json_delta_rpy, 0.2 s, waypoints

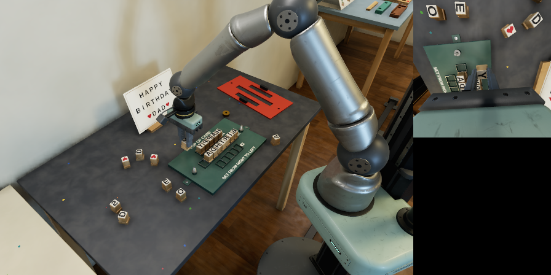R 392 -362 79, 1 0 -100, 50 -87 1, 21. Base. Camera 594 367 786, -26 -69 -68, -93 36 0

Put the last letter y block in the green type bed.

{"arm": {"position": {"x": -31.9, "y": 38.1, "z": -0.2}, "rotation": {"roll": 0.3, "pitch": 0.2, "yaw": -0.1}, "grip": 0.00}, "base": {"forward": 0.4, "left": 0.3, "turn_left": 0.0}}
